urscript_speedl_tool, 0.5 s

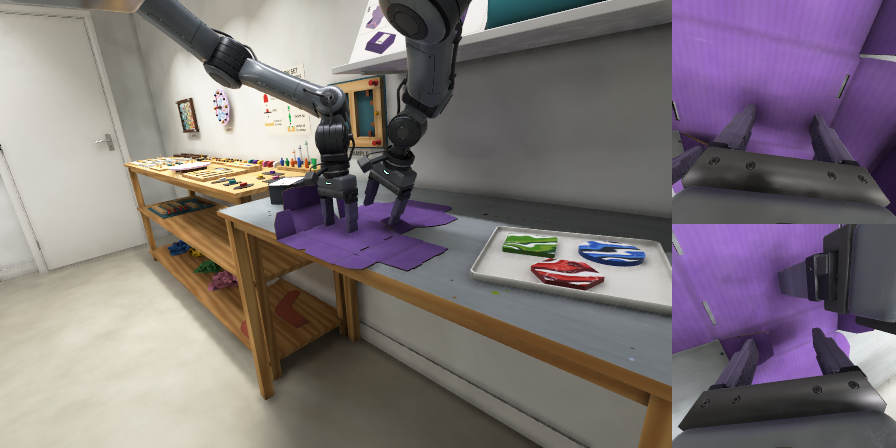R 89 237 810, -27 91 31, -60 -41 69, 76. L -14 268 821, 0 100 0, -65 0 76, 76. Base. Camera 1083, -3 31 95, 100 9 0

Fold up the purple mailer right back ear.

speedl(in_tool([0.020, -0.074, -0.095, 0.22, 0.00, 0.00]), a=5) # right
rq_move(48) # right
speedl(in_tool([0.000, 0.000, 0.000, 0.00, 0.00, 0.00]), a=5) # left
rq_move(48) # left
set_base([0.000, 0.000, 0.000])
